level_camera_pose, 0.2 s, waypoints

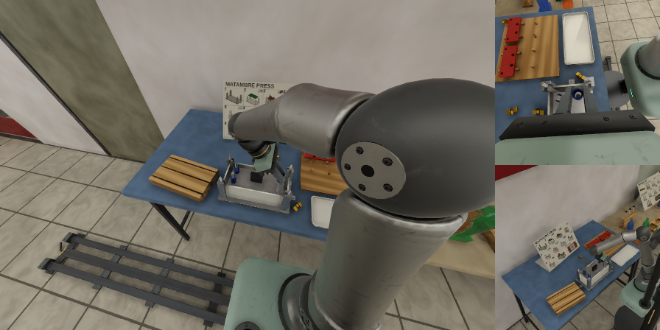R 117 452 339, 59 79 -14, -23 0 -97, 21. Base. Head 12 50. Camera 1449, 0 76 65, 100 0 0
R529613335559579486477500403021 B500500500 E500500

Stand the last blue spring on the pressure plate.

R529615335560579486477501403000
